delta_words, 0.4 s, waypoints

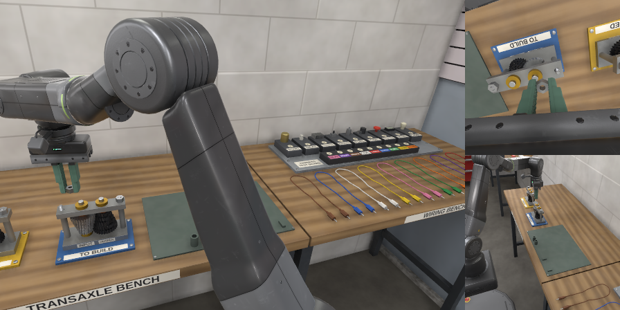R -347 404 600, 1 100 0, -98 1 -18, 16. Base. Camera 564, 3 45 89, 100 -6 0

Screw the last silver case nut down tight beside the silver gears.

R left 29 down 9 near 7 ccw 7 close 16 B500500500
